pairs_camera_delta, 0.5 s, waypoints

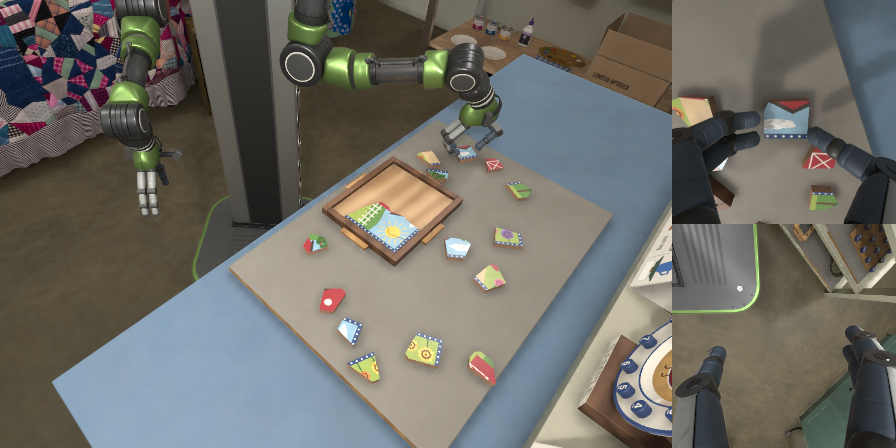R -449 -73 1065, -2 81 58, 9 58 -81, 126, tips 0 -75 146, 12 74 147, -12 74 147. L 321 -181 1045, -5 65 76, 98 -12 16, 46, tips 0 32 129, 12 -31 131, -12 -31 131. Base. Camera 1496, 5 -65 -76

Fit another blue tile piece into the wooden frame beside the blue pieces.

R: position x=+0 y=+0 z=+0 index index_x=+0 index_y=+0 index_z=+0 middle middle_x=+0 middle_y=+0 middle_z=+0 | L: position x=+0 y=+7 z=+8 rotation rx=-0.1 ry=+0.0 rz=-0.1 grip=-2 thumb thumb_x=+0 thumb_y=-2 thumb_z=+0 index index_x=+0 index_y=+2 index_z=+0 middle middle_x=+0 middle_y=+2 middle_z=+0 | base forward=+0 left=+0 turn_left=+0.0
